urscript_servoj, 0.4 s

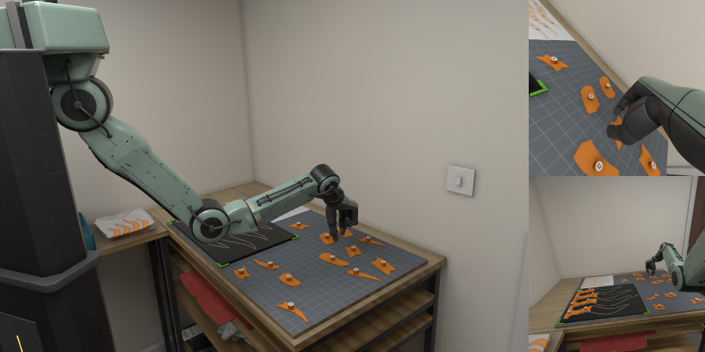R joints 50 31 76 21 -75 -34, 580 -457 73, 2 1 -100, 96 -28 2, 14, tips 20 33 148, 21 79 150, 8 52 90, -13 48 79. Torso joints 695. Base. Camera -531 -688 628, 88 38 -29, 38 -92 -7
servoj([0.8732, 0.5333, 1.3268, 0.3751, -1.3048, -0.5847])
rq_move(225)
set_thumb([0.020, 0.033, 0.148])
set_index([0.021, 0.079, 0.150])
set_middle([0.008, 0.052, 0.090])
set_ring([-0.013, 0.048, 0.079])
set_torso([0.695])
set_base([0.000, 0.000, 0.0000])

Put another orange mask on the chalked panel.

servoj([0.9101, 0.6000, 1.1631, 0.3493, -1.1825, -0.5707])
set_middle([0.008, 0.053, 0.089])
set_base([0.000, 0.000, 0.0001])
